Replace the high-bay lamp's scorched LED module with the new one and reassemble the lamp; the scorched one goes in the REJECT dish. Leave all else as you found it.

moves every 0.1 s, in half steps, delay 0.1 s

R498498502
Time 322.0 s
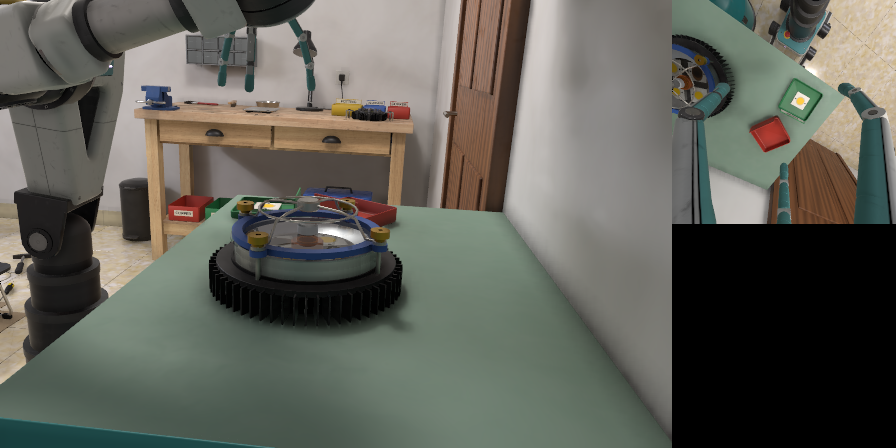C516 R467511499500600500507500600175t500404700i583548700m417548700e478476417

R497502494500504500500t500506500i495497500m505497500e493492483
R499508482500512500500t500512500i490494500m510494500e485482460
R500520453500528500500t500512500i490494500m510494500e465462419
R500532421500546498500t500511500i491495500m509495500e440444381
R502544390500562500500t500511500i490495500m510495500e424456351
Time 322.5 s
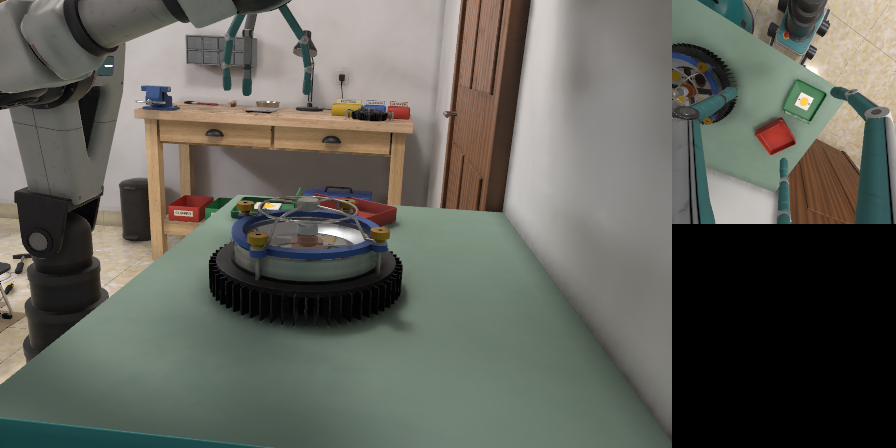C516 R467515490500600500524500597147t500421700i570540700m431540700e473470406

R502552365500576500500t500511500i491495500m509495500e418486342
R504558355500582500500t500511500i491495500m509495500e416518340
R505562351500586500500t500511500i491494500m509494500
R503562351500586500500t500511500i491494500m509494500
R502560353500584500500t500511500i490494500m510494500
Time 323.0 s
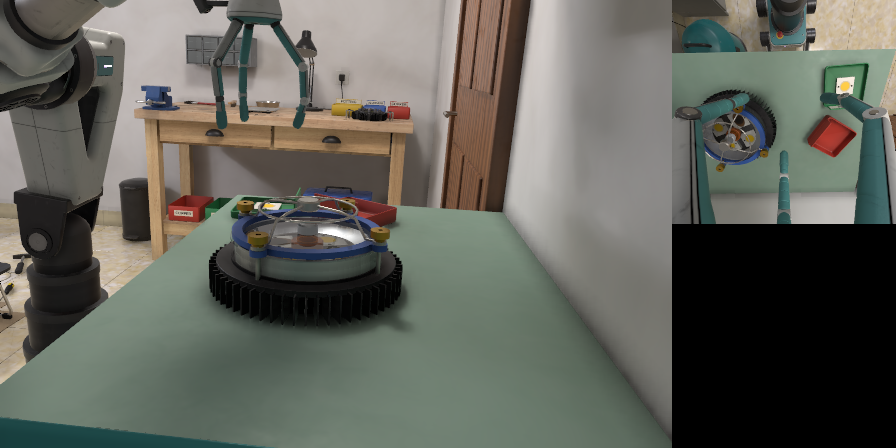C516 R468526462500600500570500571114t500438700i556532700m444532700e455472374

R503554369498576500500t500511500i490495500m510495500
R503544394498562500500t500511500i490495500m510495500
R501532427498544500500t500512500i490494500m510494500
R500518455498528500500t500512500i490494500m510494500
R498508478t500512500i490494500m510494500
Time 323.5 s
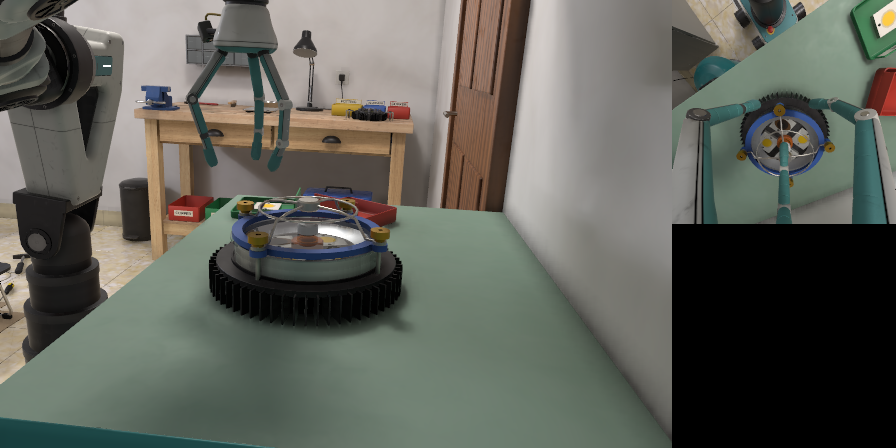C516 R469535440500600500593500536077t500457700i539523700m460523700e439481357

R499502494498506500500t500512500i490494500m511494500
Rt500512500i489494500m511494500
Rt500513500i489494500m511494500
Rt500506500i490494500m510494500
Rt500504500i495497500m505497500
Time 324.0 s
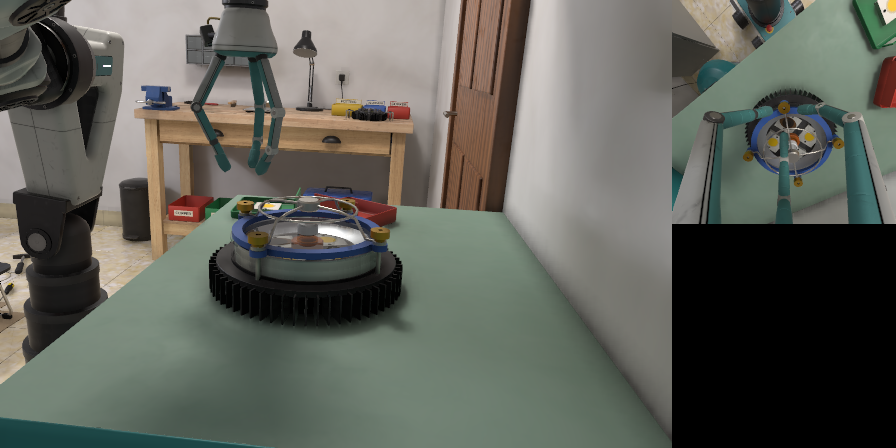C516 R469536439499600500594501533038t500476700i523513700m477513700e439482356

Rt500503499i498498499m502498499
Rt500501500i499499500m501499500
R496496503i499499500
hold
hold
R499496504
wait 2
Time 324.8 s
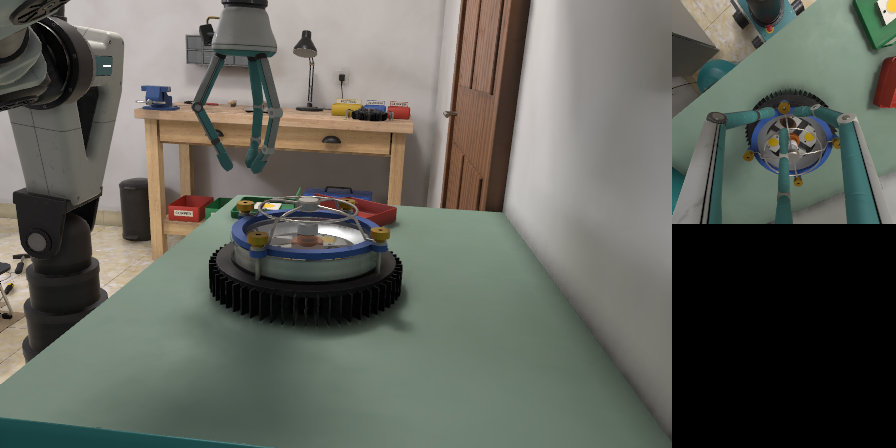C516 R469535439500600500594501533033t500477700i520511700m480511700e439481356

hold
R496516501500542498500
R496534501502576498500
R498536500502578498500e481506487
R498524502502552500500e486504490
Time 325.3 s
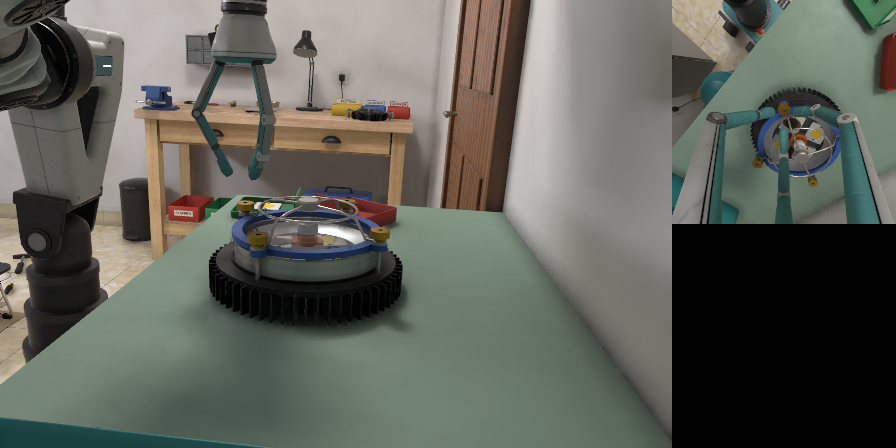C516 R469540439500600500600500503033t500477700i520511700m480511700e438482355

R498512502500526500500
R496508503500516500500
R498508502500512500500
R498506502500512500500
R499506504500510500500e496500499
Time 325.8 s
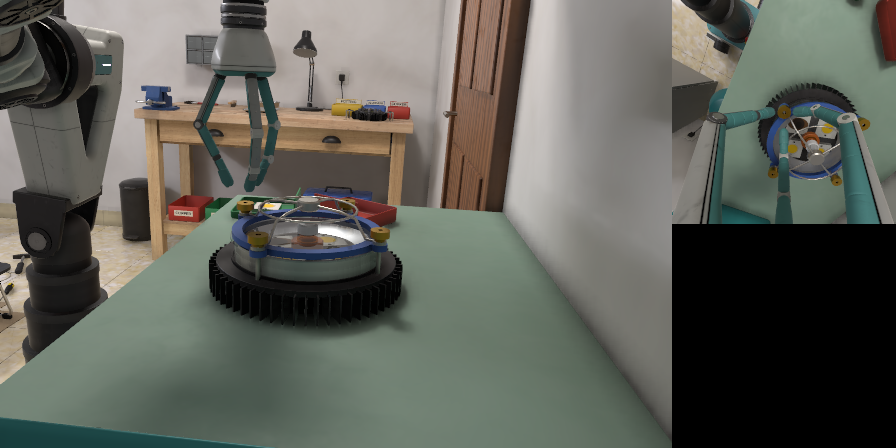C516 R469542439500600500599500487033t500477700i520511700m480511700e437482355

R496508511498508500500e482454503
R494508513498508500500e463406511
R497506505500512500500e438372517
R498504500502514500500e429368525
R498506500502512500500e433376535
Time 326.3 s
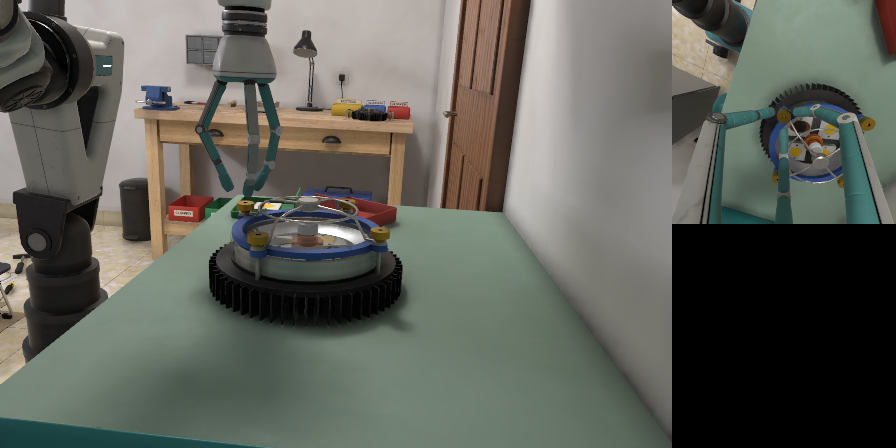C516 R469544440499600500598501481033t500477700i520511700m480511700e430464358

R498508500500512500500e441382545
R500506498500514498500e443390553
R499506496500514498500e449406554
R500506498500514498500e458422550
R498506500500514498500e469436550
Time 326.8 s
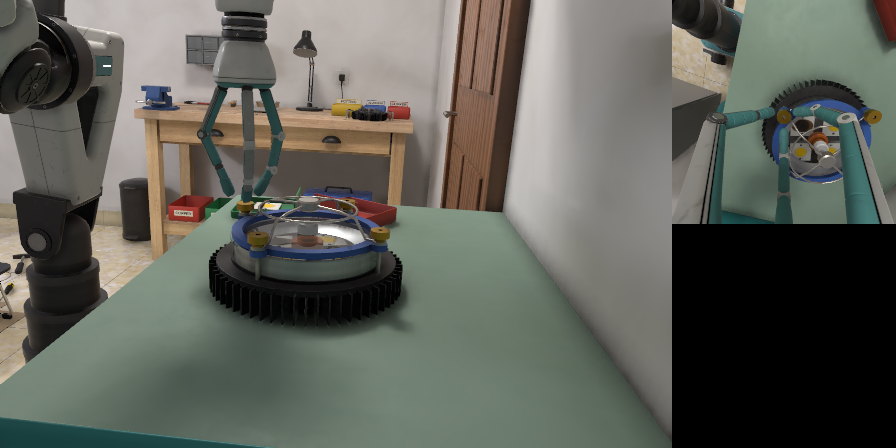C516 R469546440500600500596500471033t500477700i520511700m480511700e420441370

R500510500e470428569
R500518502500506500500e474424582
R500520502t500506500i495498500m505497500e486442570
R502514502500502500500e495470540
Rt500506500i495498500m505497500
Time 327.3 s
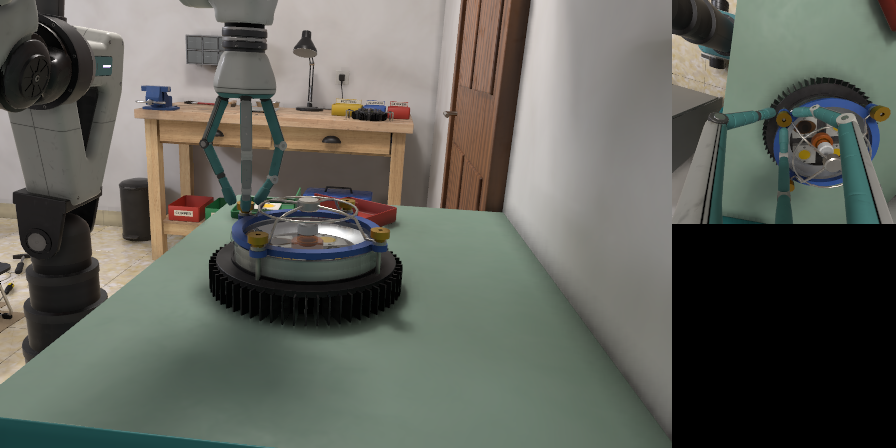C516 R469550440500600500594500467024t500482700i515509700m483509700e416427384

Rt500501500i496497500m501500500
Rt500506498i495497498m506497498
Rt500510496i491494496m511494496
Rt500512496i490494496m513492495
R498498502t500513496i488493495m514491494
Rt500512496
hold
Rm513493495
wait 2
R499498504500450500500e501502496
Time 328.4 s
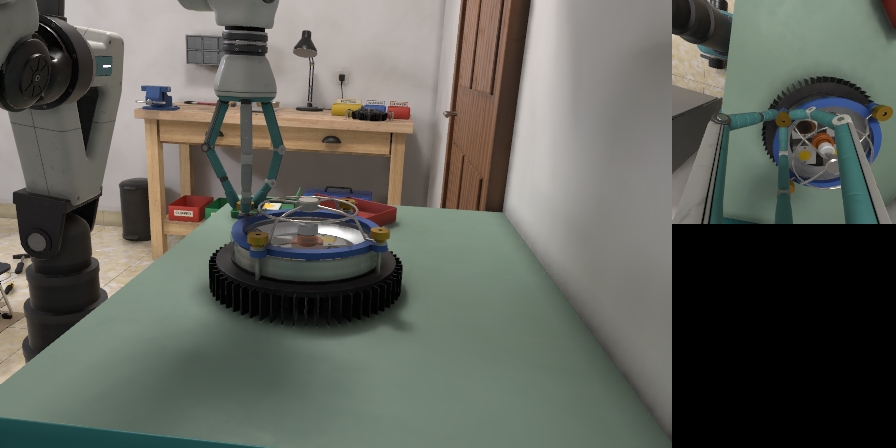C516 R469550439500600500594500467019t500484699i513508699m485508699e416427384

R499498504500402500500e501502496
R498498502500362500500i489491495m514492495e501504496
R498496502500350500500e499504494
R498496502500346498500e499504494
R498496502500344498500e499502494
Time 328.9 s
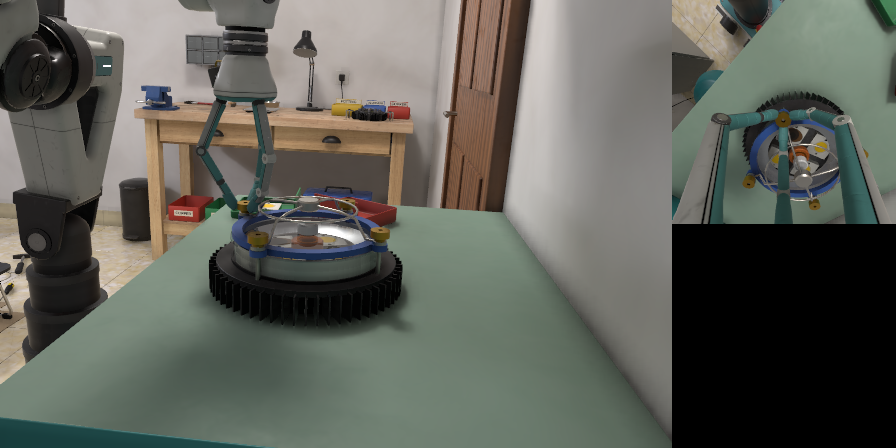C516 R469550439500600500592500540019t500484699i512508698m484506699e416427384

R500498502500344498500t500513496i488489495m517497495e501502496
R500498502500344500500t500512496i490490495m515497495e501504496
R501496504500344500500t500513496i488490495m515496495e501504496
R499496504500344500500t500514495i484490493m516493494e501504496
R499496504500346500500t500516494i481489492m517491493e501504496
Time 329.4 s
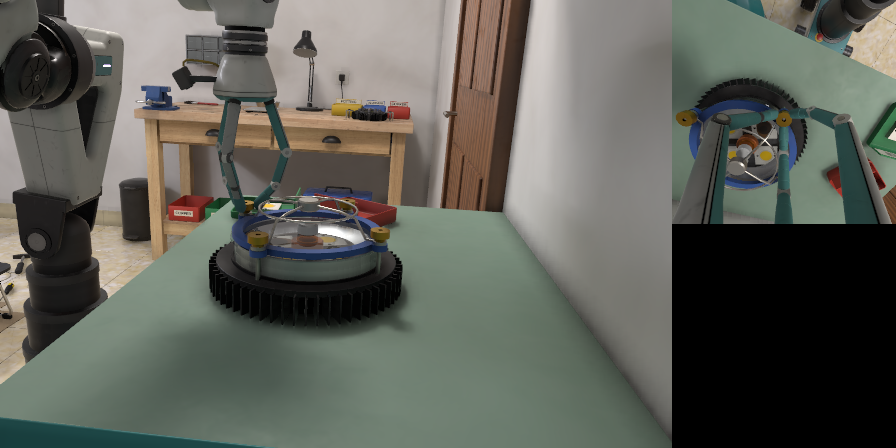C516 R469550439500600500504500600019t500484699i514507699m487508699e416427384

R499498504500346498500i480488492m518491493e499504496
R499498504500346498500e499504494
R499496504500344498500e499504494
R499496504500344500500e501504492
R498496502500344500500e499502496
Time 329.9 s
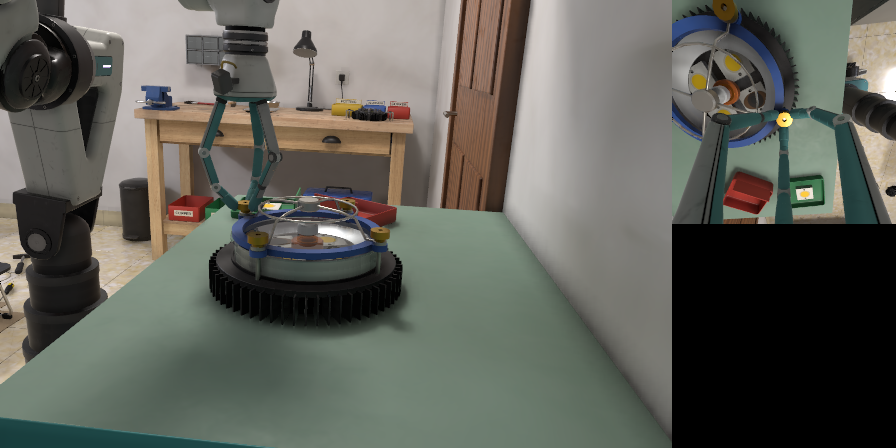C516 R469550439500600500412500548018t500485698i514508699m487508699e416427384

R498496502500344500500e499502496
R498496502500344498500e497502494
R498498502500346498500t500512496i483489493m516492494e499504494
R498498502500352498500t500510497i485490494m514493495e497504492
R498496502500394500500i486490494m513494495e499504494
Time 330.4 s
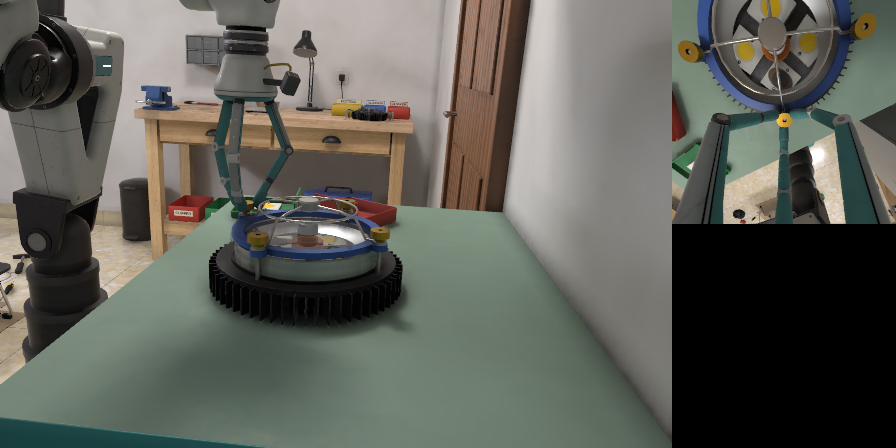C516 R469550439500600500418500443018t500485698i514508699m486508699e416427384

R498496502500440500500
hold
R498498502
hold
hold
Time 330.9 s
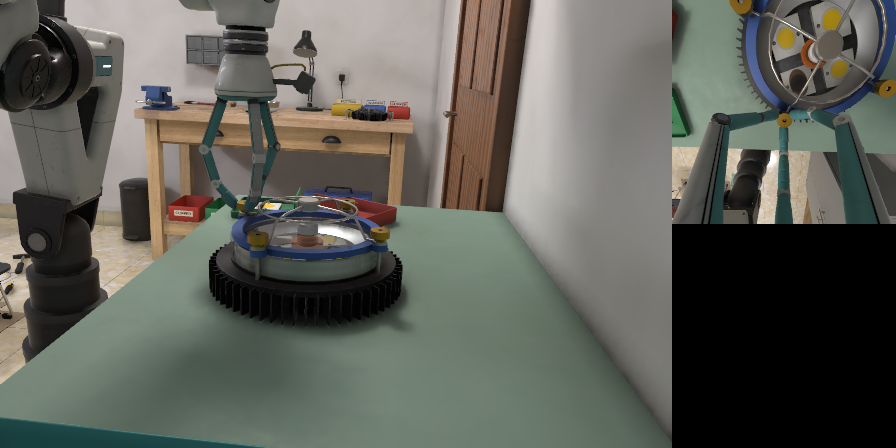C516 R469550439500600500444500417021t500484699i514509700m484509700e416427384

Rt500505499i493495498m507497498
Rt500499500i500500501m500500501
Ri501500500m499500500
Rt500499500i501501500m499501500
Rt500498500i502501499m499501499
hold
Rt500499500
Rm499500500
R498494502500510500500t500499500i501500500m499501500
R496488503500530500500t500498501i501500501e496514478
R496484501500562500500i501500501e500530457
R496482501500602500500e510554433
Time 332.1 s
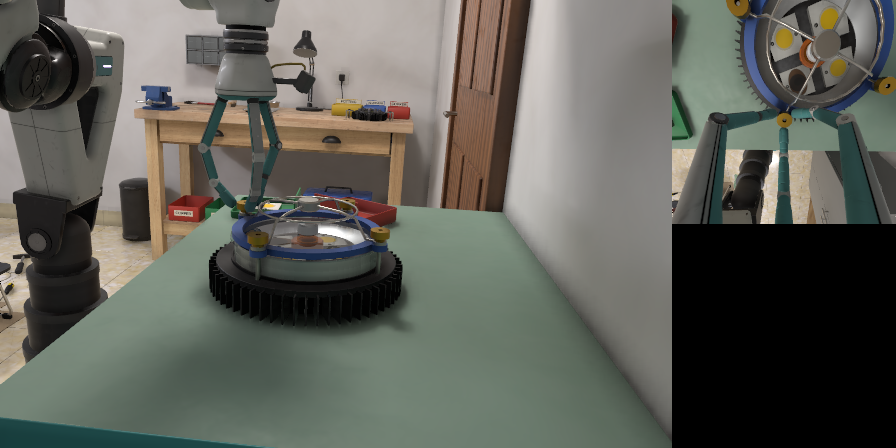C516 R469549440500600500437500423028t500480699i517510699m482510699e415429382

R498486500500630500500e518562430
R500490502500648500500e516554444
R500494502500652500500e512536463
R498494502500654500500e505520481
R498496502500654500500e502510489
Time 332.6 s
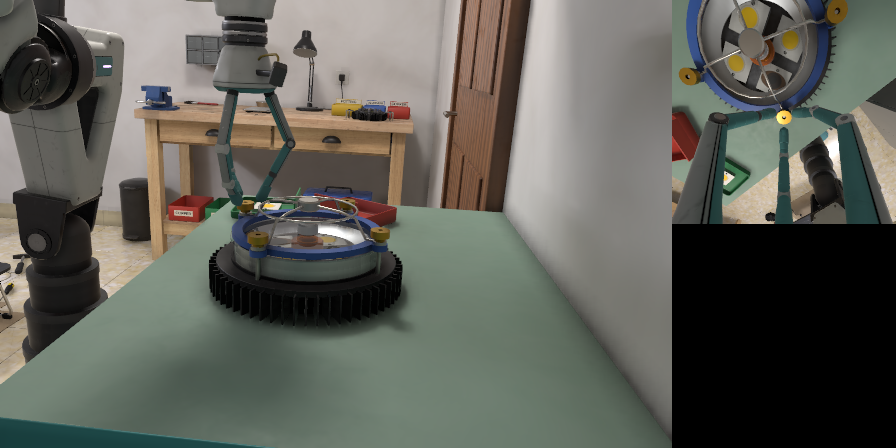C516 R469547439500600501401500517028t500480700i518510700m482510699e418438372

R496498503500654500500e499506494
R498498502500654500500e499506494
R498498502500654502500e499506496
R498498502500656502500e499506494
R498498502500656500500e499504496
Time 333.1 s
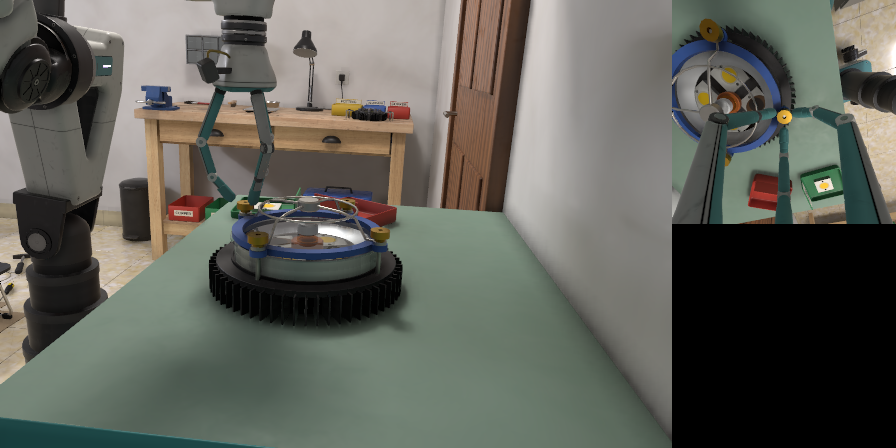C516 R469547439500600500461500592028t500480700i518510700m482510699e418438372

R498498502500654500500e499504494
R498496502500654500500e499504494
R496498503500654500500e501506494
R498498502500654500500e499506494
R498498502500654500500e499506494
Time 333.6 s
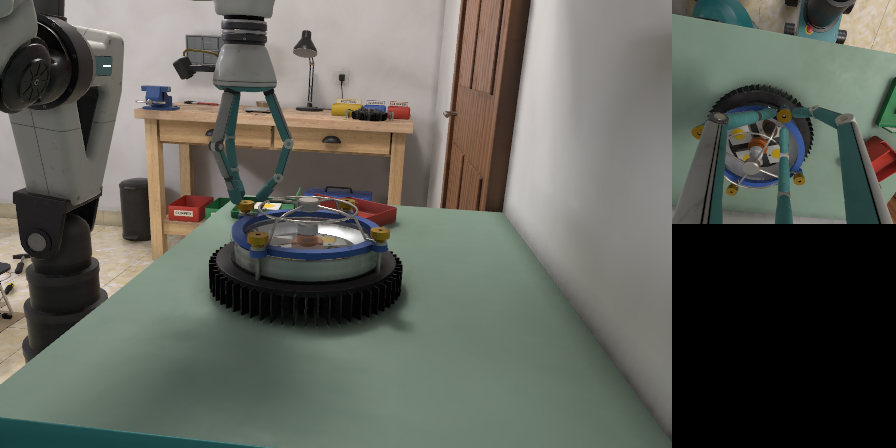C516 R469547439500600500573500568028t500480700i518510700m482510699e418438372

R498498502502654500500e499506494
R498498502502654500500e499506494
R496498503502654500500e499506492
R496498503500654502500e499506494
R498498502500654502500e499506494
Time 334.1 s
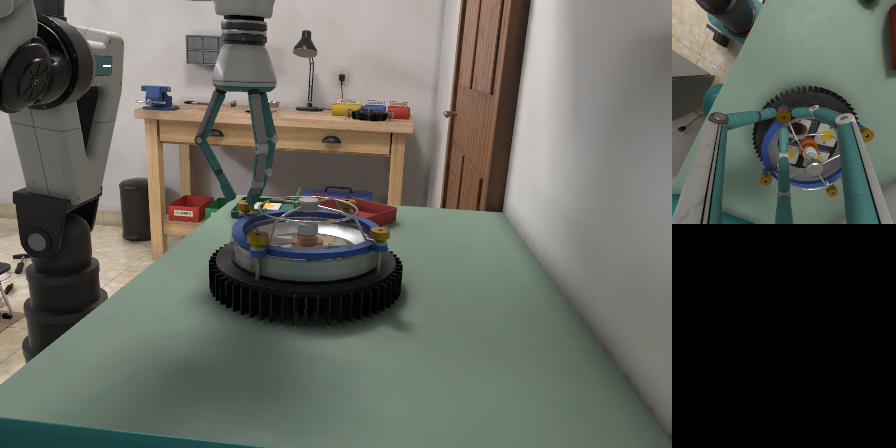C516 R469547439500600500597500476028t500480700i518510700m482510699e418438372

R498500502500654500500
R499504504500654500500e484462535
R497510505500654500500e479440561
R499514504500656500500e483444564
R500512502500628500500t500506500i495497500m503498501e492464544
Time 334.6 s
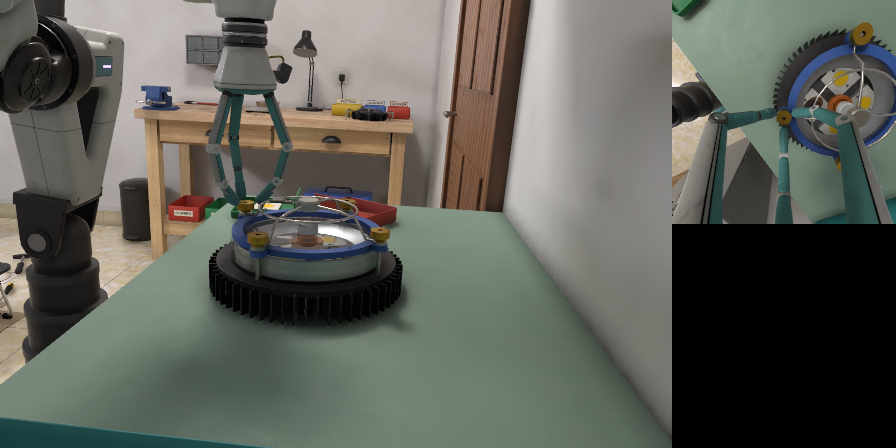C516 R469548439500600500522500402028t500480700i518510700m482510699e416430381

R500508500500582500500e498486521
Rt500505500i496498500m504498500
Rt500503499i496499499m504498499
Rt500509496i489496496m512493495
Rt500515494i481492492m519489492
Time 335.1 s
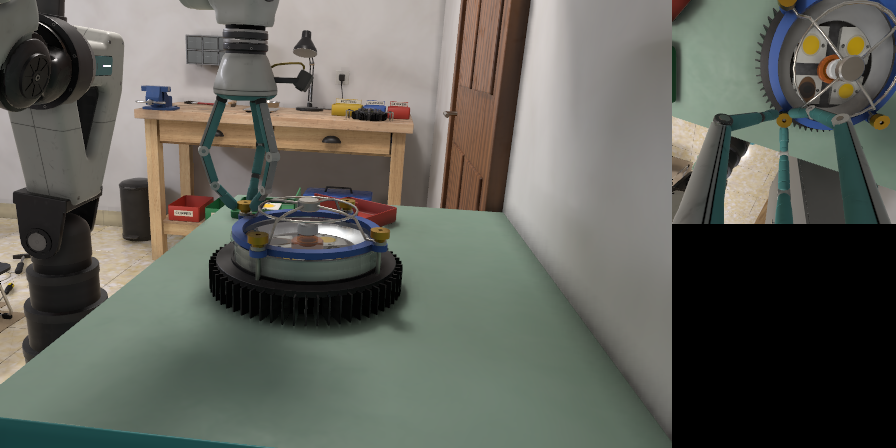C516 R470549439500600500475500403020t500485700i514506699m484509700e415427384

R496500503500472500500t500517494i478491491m521487491e501504496
R496498503500426500500e501504496
R496498503500382500500e501504496
R496498501500356500500i480490492e501504496
R496498501500346498500m521489491e501504494
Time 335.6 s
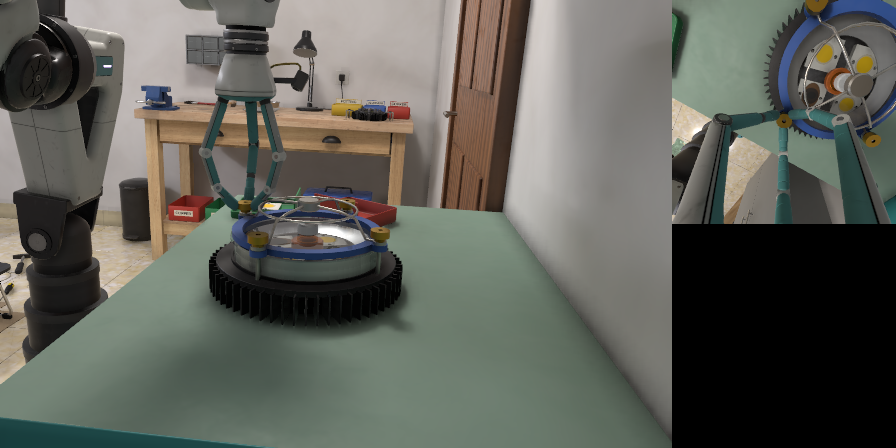C516 R470550440500600500527500404018t500486699i513507699m484508699e415427384

R496498501500344498500e501504494
R498498500500344498500e501504494
R498498500500344500500e501504496
R500498500500342500500e501504496
R500498500500342500500e501504496
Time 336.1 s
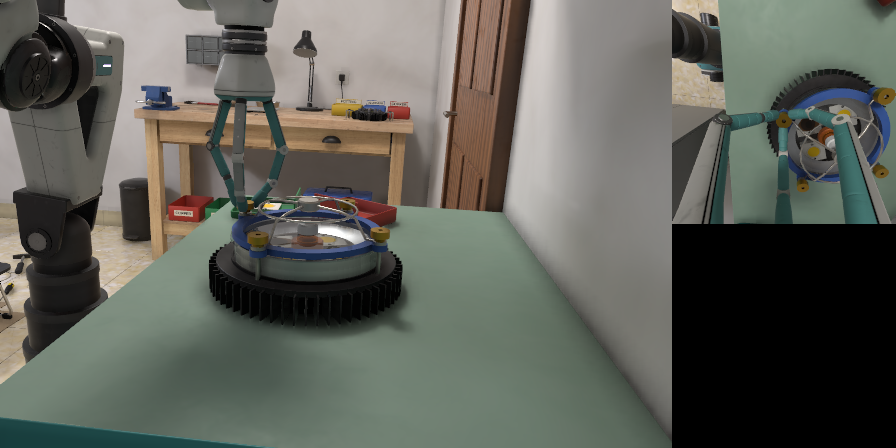C516 R469550440500600501598500481018t500486699i513506699m485508699e415427384

R500498500500344498500e501504496
R502498500500344498500m521490492e501504496
R502498502500344498500e501504496
R502498502500342498500e501504496
R502498502500344498500e501502496
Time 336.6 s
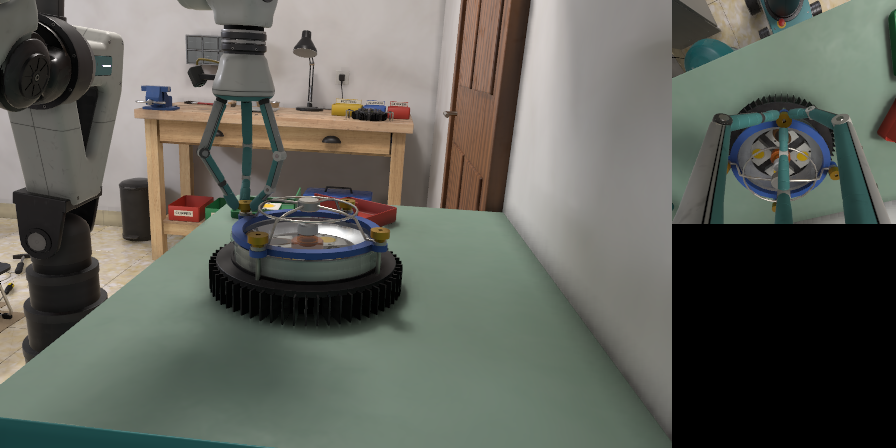C516 R469550439500600500569500572018t500486699i513506699m485508699e415428383

R503498504500344498500e502502498
R503498504500344498500e502502498
R503498506500342498500e502504498
R503498506500342498500e501504496
R501498506500344498500e501504496
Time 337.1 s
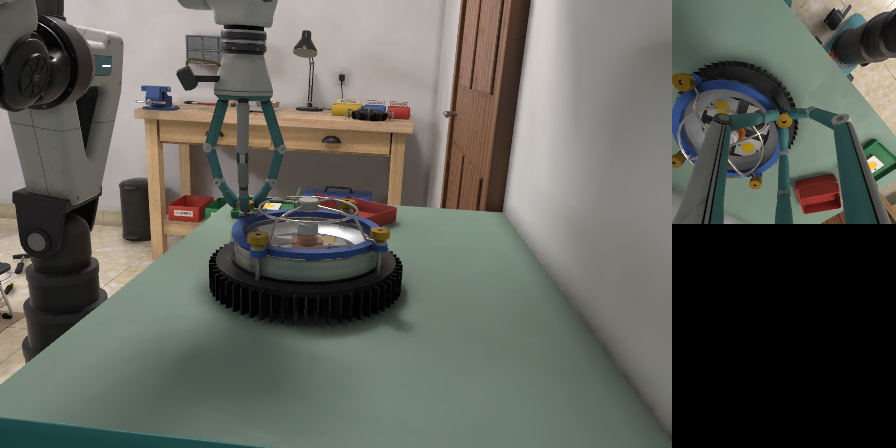C516 R469550439500600500466500594017t500486699i513506699m485508699e415428383

R501498506500344500500e501502496
R499498506500344500500e501502496
R499498506500342500500e499502496
R499498506500342498500i479492492e499504494
R497498507500344498500e499504494
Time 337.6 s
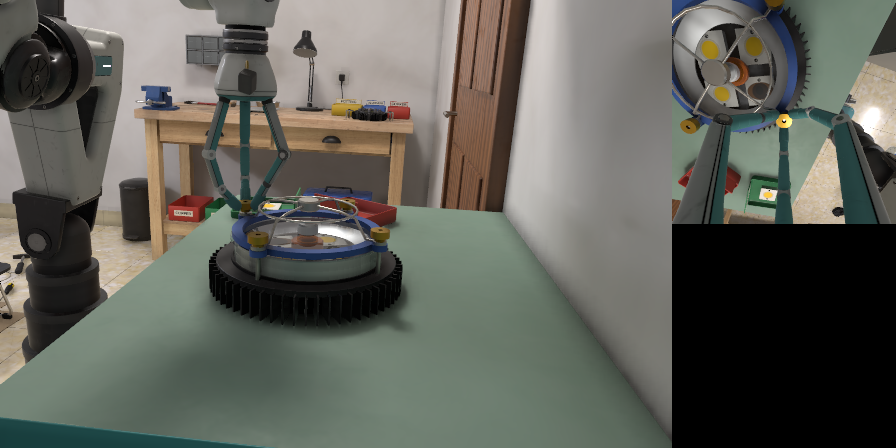C516 R469550439500600500401500512017t500486699i513506699m485508699e416428384

R497498505500344498500e499504492
R497498505500370500500e499504492
R497498505500416500500
hold
hold
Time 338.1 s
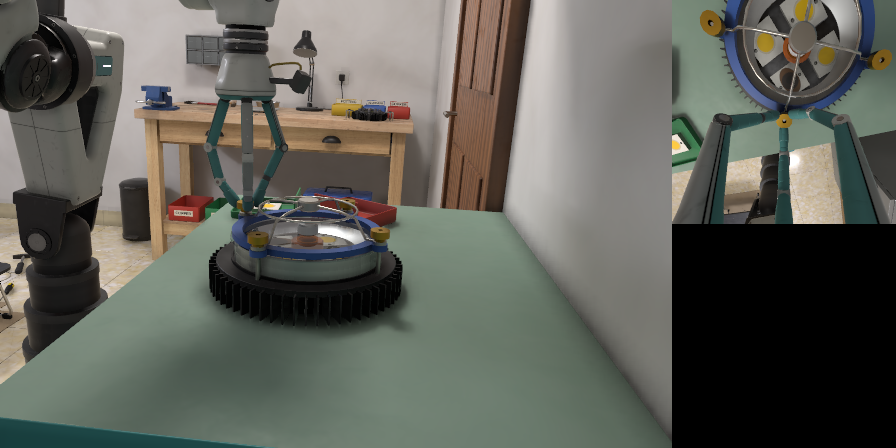C516 R470549439500600500428500430017t500486699i513507699m485508699e416428384

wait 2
Rt500511496i484493494m516491494
Rt500504499i495498499m505497499
Rt500499500i501500500m499500500
Rt500499500i501501500m499501500
Rt500498500i501501500m499501500
Rt500498500i501501500m498501500
Rt500498500i501501500m498501500
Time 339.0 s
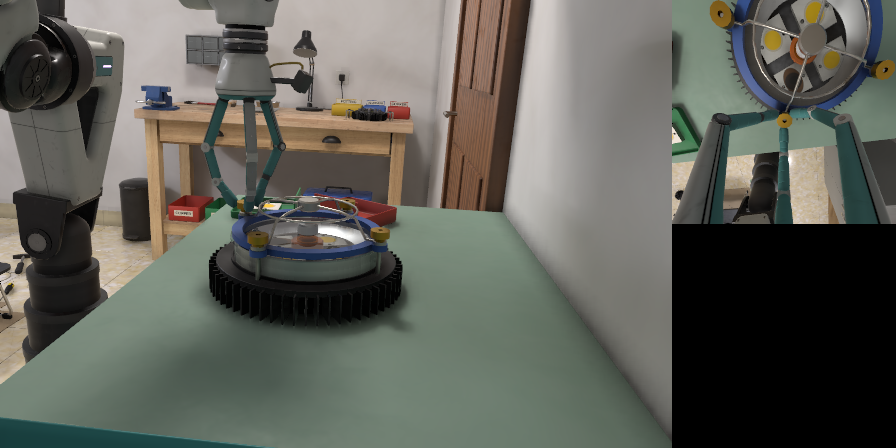C516 R469549439500600500430500428023t500484699i516508699m483510699e416428383

Rm499500500
R498496502500502500500
R496492503500518500500t500498500i501501500e496506489
R496486503500542500500e497516474
R496484503500580500500t500498500i501501500e505538450
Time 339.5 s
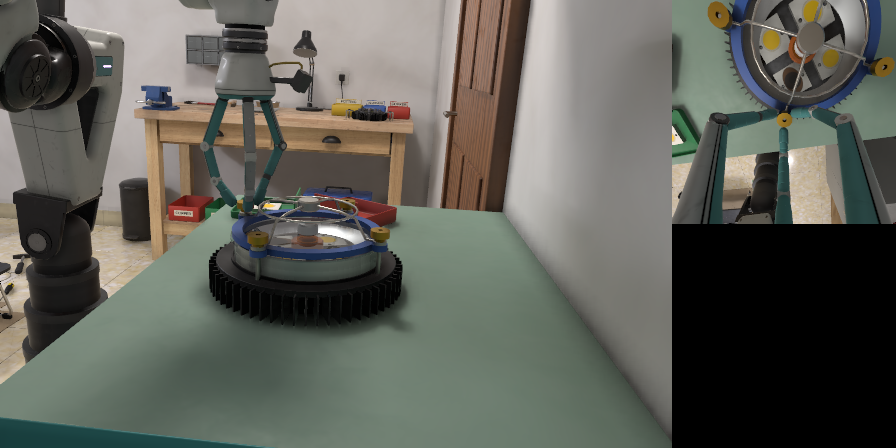C516 R469549439500600500424500435027t500480699i517509699m482510699e415428382

R498484502500612500500e518560430
R500488500500634500500e521568427
R500490500500644500500m500501500e518556444
R498494500500646500500e510536468
R498496502500648500500e503518483
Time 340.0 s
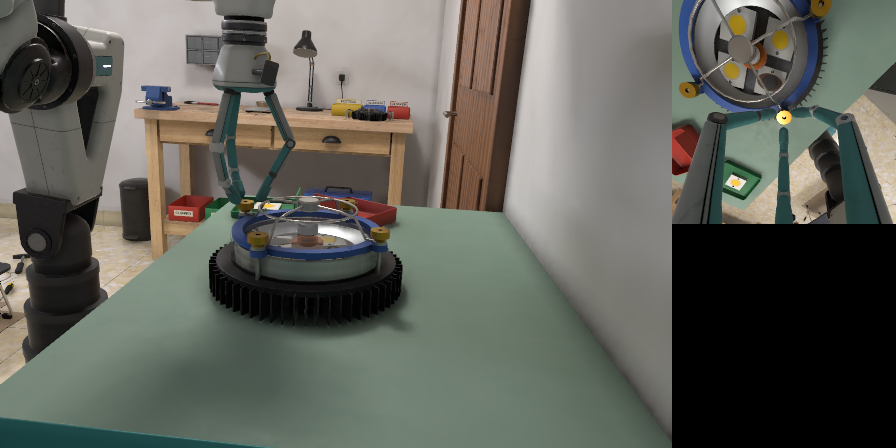C516 R469547439500600500404500529028t500480699i518510699m482511699e418439371

R499498504500648500500e501508492
R498498502500646500500e499506494
R498498502500646502500e499504494
R496498503500646502500e499504494
R498498502500646500500e499504494
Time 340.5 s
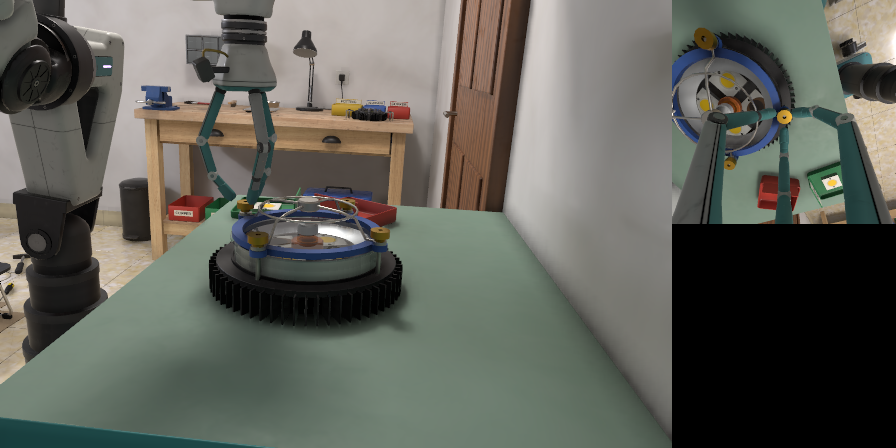C516 R469547439500600500468500595028t500480699i518510699m482511699e419439371

R498498502500646500500e499504494
R498498502500646500500e499506494
R498498502500648500500e499506492
R498498502500648500500e499506492
R498496502500646500500e499506492
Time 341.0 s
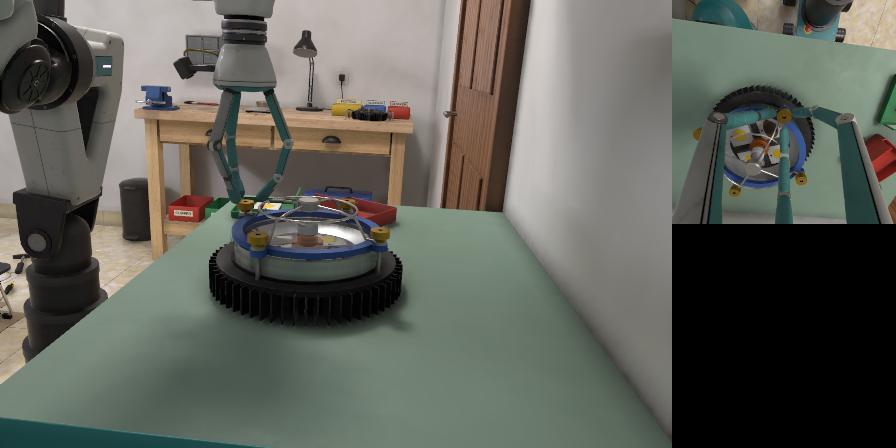C516 R469547439500600500567500575028t500480699i518510699m482511699e419439371

R496496503502646500500e497506494
R496498503502646500500e497506492
R498498502502646500500e499506494
R498500502500646500500e498500500
R498504502500646502500e488472525
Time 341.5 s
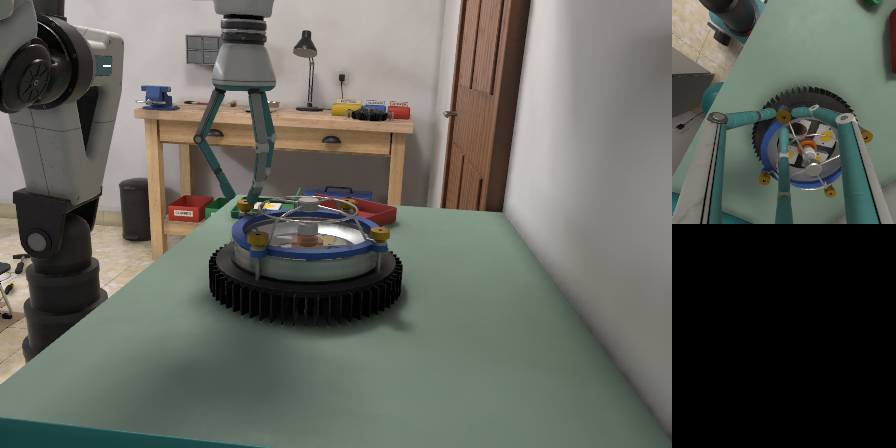C516 R469547439500600500598500480028t500480699i518510699m482511699e419439371

R499508504500646502500e479446553
R499512504500646500500e474432570
R499512504500640500500t500502500i498499500m502498500e482446560
R498510502500600500500t500504500i496498500m504497500e490470536
R500504500500554500500i496498500m504497500e498490513
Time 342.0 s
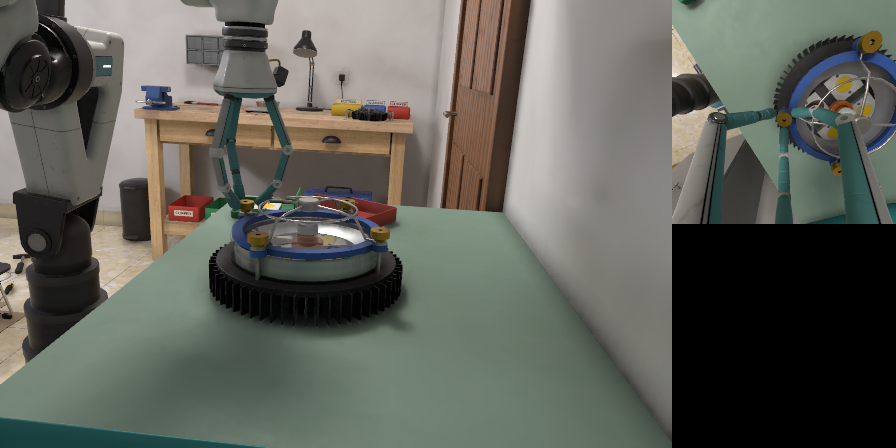C516 R469549440500600500537500407024t500482699i516509699m483509700e415428383

Rt500504500i496498500m501500500
Rt500501500i497499499m503498499
Rt500507498i491495497m510495497
Rt500511496i486492494m516491494
Rt500511496
R498498502500492500500m514493495
R498498502500452498500e499504496
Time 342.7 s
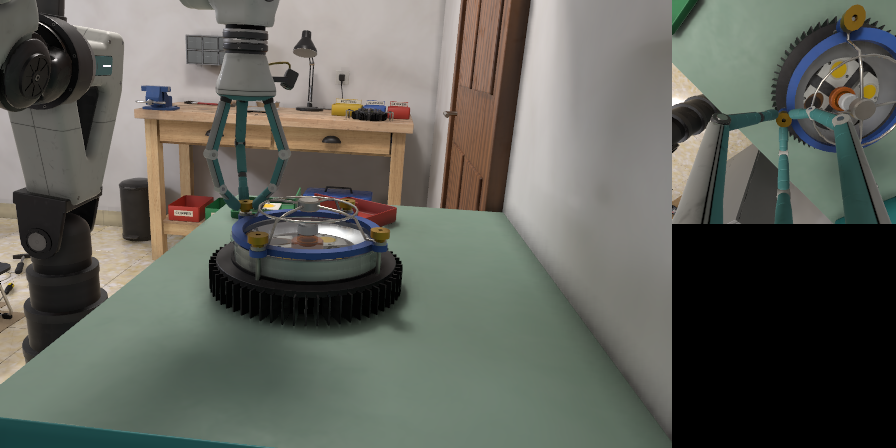C516 R469549439500600500530500405019t500484699i513507699m485508699e416428383

R498498502500404498500e499504496
R498498502500366498500e498502498
R498498502500350500500e499502496
R498498502500346500500e501504496
R498498502500346500500e501504496
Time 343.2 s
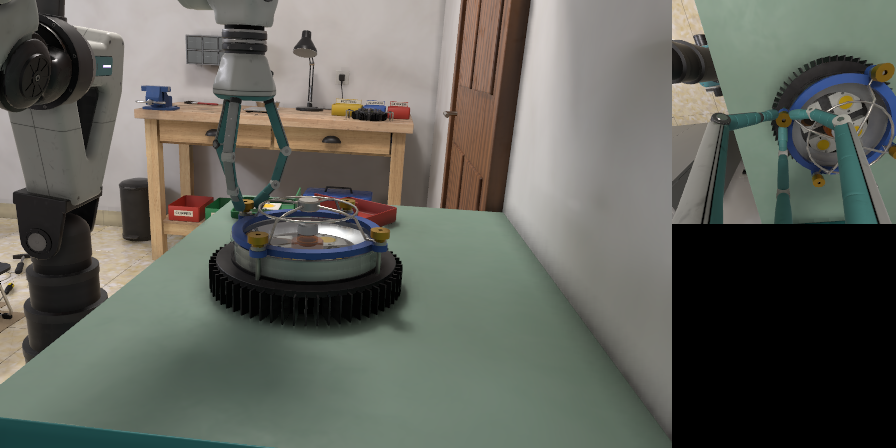C516 R469550439500600500587500450019t500484699i513508699m485507699e415428384

R498498502500346498500t500512496i486490494m517494494e501504494
R498498502500344498500t500510497i488491495m515495495e501504494
R500498502500344498500t500511497i487491495m516495495e501502496
R500498502500344500500t500513496i484490494m518493494e501504496
R500498502500346500500t500510497i487492495m515495495e502504498
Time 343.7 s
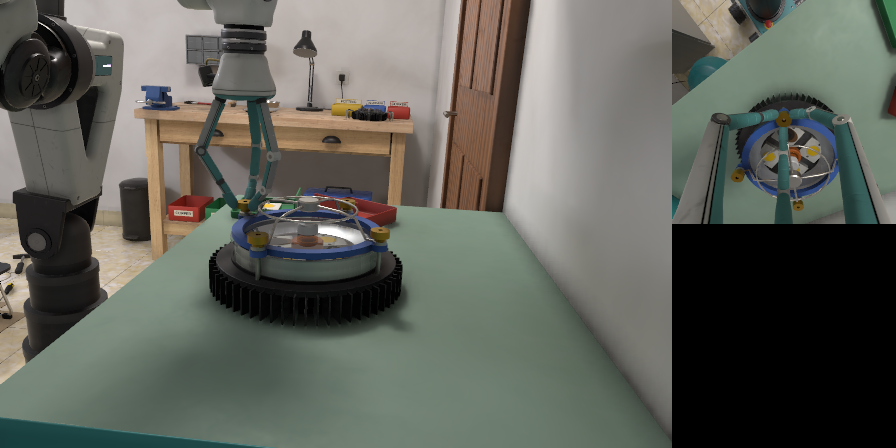C516 R469549439500600500577500564019t500484699i514507699m486507699e415428383

R498498502500346500500t500512496i485491494m516494494e501504496
R499498504500344498500t500514495i482489492m518492493e499502496
R499498504500344498500t500515494i480488491m520491492e501502496
R499498504500344498500t500510497i486492495m513495495e499504496
R499496504500346498500t500511497i484490494m515494495e501504496
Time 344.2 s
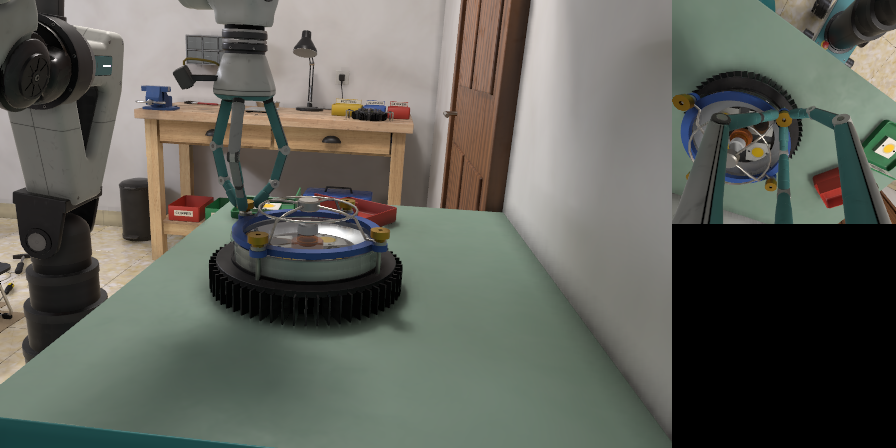C516 R469549439500600501487499599018t500484698i514507699m486507699e415428383

R499496504500346498500t500513496i482489493m517492494e499504496
R498498502500344498500t500515495i480488491m519491492e499502496
R498498502498344498500e500504498
R498498502498344498500e499504496
R498498502500346500500t500512496i483490493m516493494e501504496
